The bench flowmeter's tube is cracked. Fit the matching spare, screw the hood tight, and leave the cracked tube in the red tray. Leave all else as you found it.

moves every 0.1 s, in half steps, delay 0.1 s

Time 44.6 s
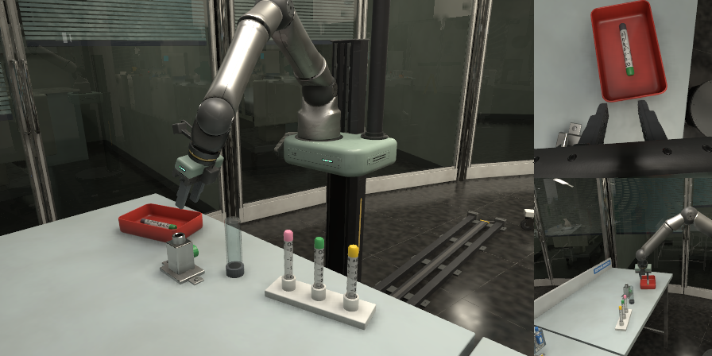C518 R450585464464591522552500586038e502477515

R580466427489508483500
R582468426489508483500
R582468426488506481500
R580466427488506481500
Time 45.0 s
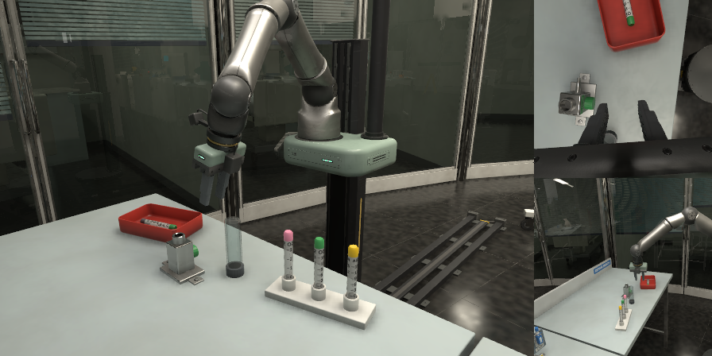C518 R468578447477596515556500583038e505477514

R580466427489508483500
R582464426488508484500
R582466426486506483500
R579466426486506483500
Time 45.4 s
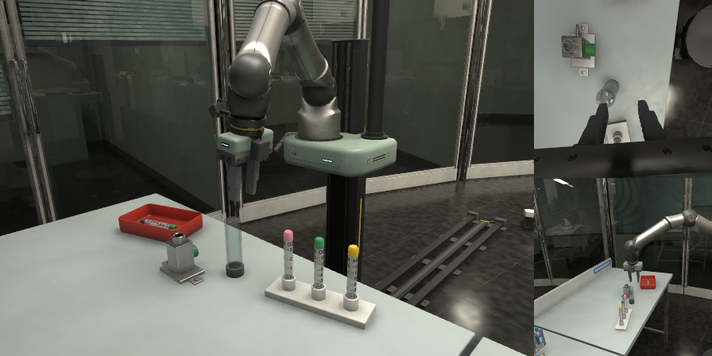C518 R486570431491599507561500579038e508480510

R579466426486506483500
R582464426485508484500
R580466427485508484500
R577468430486506485500
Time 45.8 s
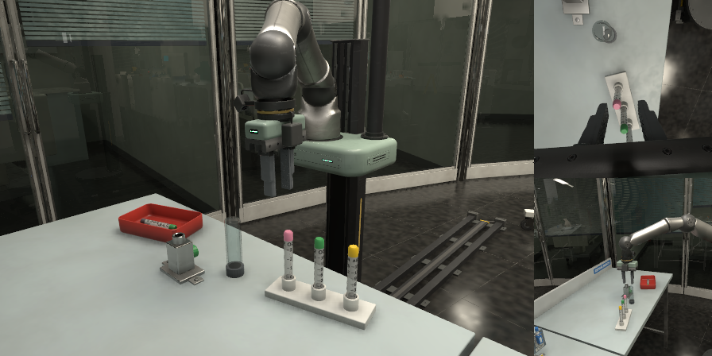C518 R504562414504600497565500576038e513487504

R564488440486506485500
R548518455485506484500
R526548472485508484500
R510570487486508485500
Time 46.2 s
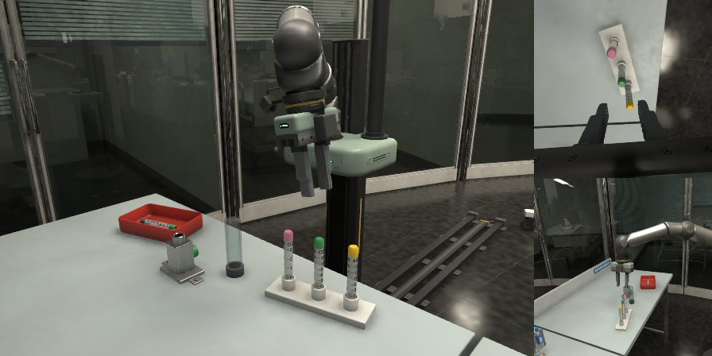C518 R518560401515598486568500573038e517495499

R502568496487506487500
R502550499490504490500
R500528500
R500512500499500498500
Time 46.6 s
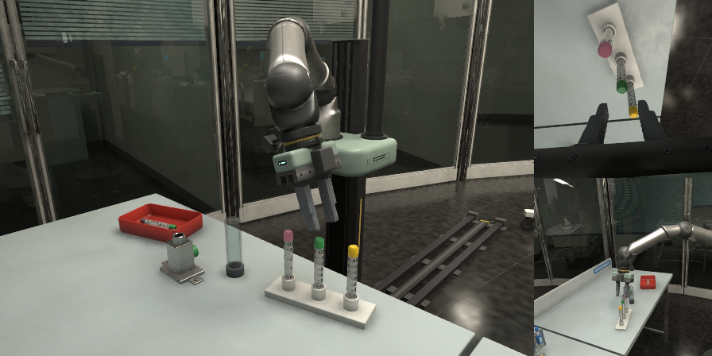C518 R520573399523594476572500569038e511495500

hold
hold
hold
R498532501
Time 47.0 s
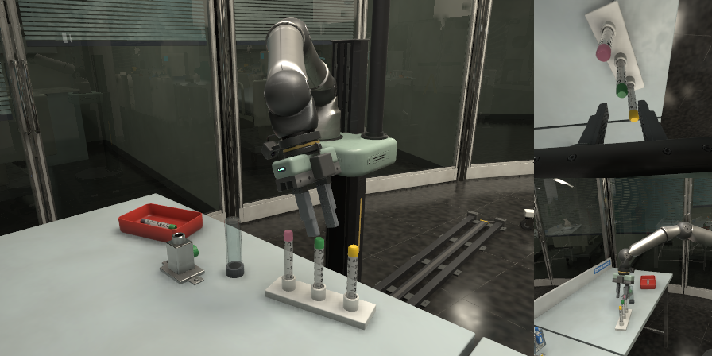C518 R520574399524594475572500569038e511496500

R497562502
R497566502
R500550503
R498526501
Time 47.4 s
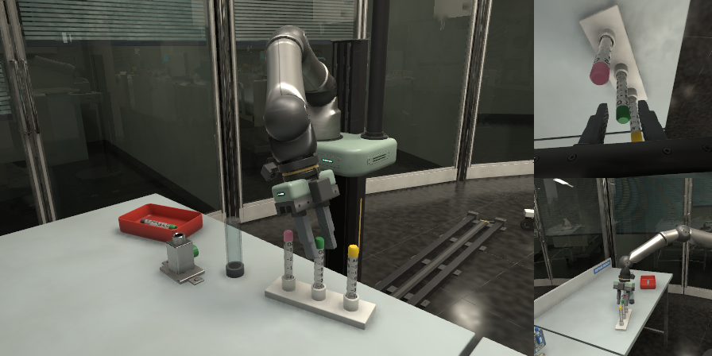C518 R519586399524594476572500569038e510500499

hold
hold
hold
R500500500500500500473
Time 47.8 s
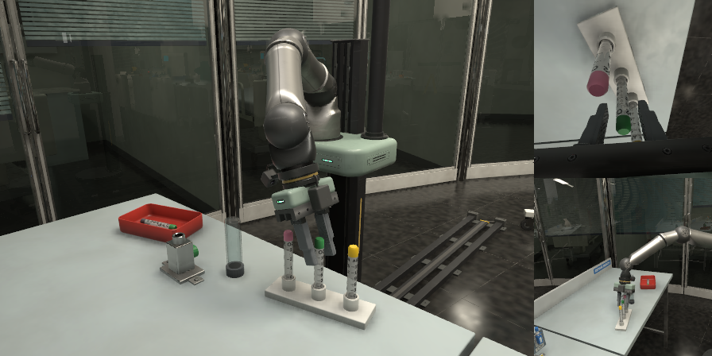C518 R519588399524594475572500569038e509502498

hold
hold
hold
R500494500
R502470499500498500495
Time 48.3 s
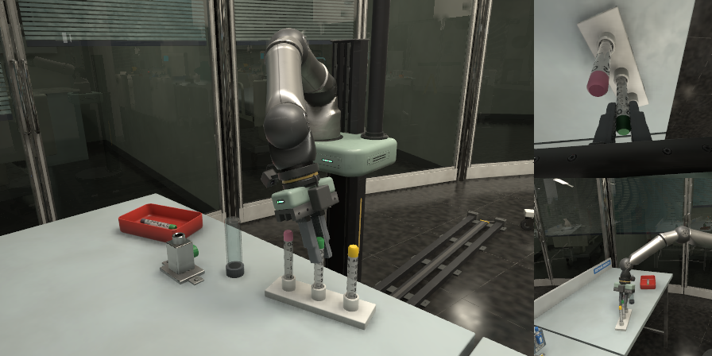C518 R519588399524594475572500569016e509501498

R502438499500496500500
R501412502500494500500
R500396503500494500500
R498392501500492500500
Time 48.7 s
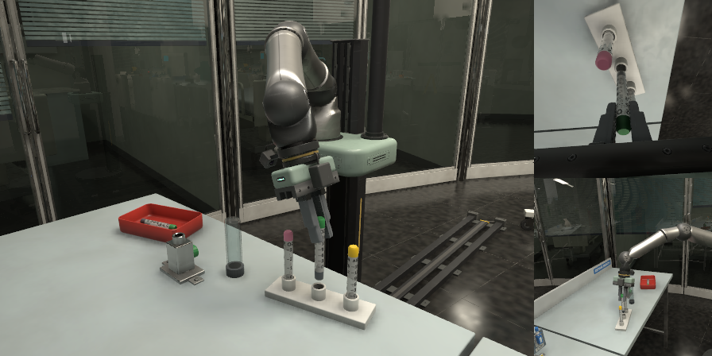C518 R519576399524594476570500571016e510496500

R496394501500492500500
R482416509502494499500
R461442518502494499500
R431478529500492500500
